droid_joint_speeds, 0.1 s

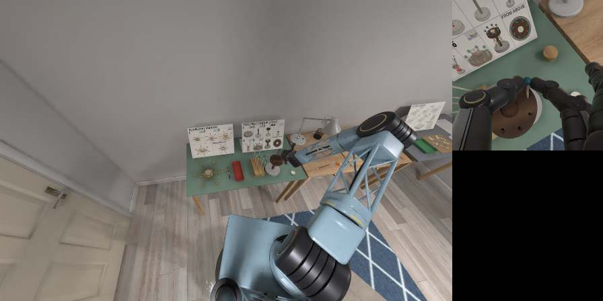R joints 34 71 26 106 6 -35 65, 812 -124 1014, 68 -2 -73, -20 -97 -16, 7, tips 0 -17 175, 30 95 176, 0 13 178, -30 95 176. Torso joints 863. Base. Camera 13 218 2012, 60 11 -79, 18 -98 0

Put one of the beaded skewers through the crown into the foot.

[-0.01, 0.04, 0.00, -0.01, -0.01, -0.03, 0.00, 1.00, 0.000, 0.000, 0.000, 0.000, 0.000, 0.000, 0.000, 0.000, 0.000, 0.000, 0.000, 0.000, 0.000, 0.000, 0.000, 0.00]
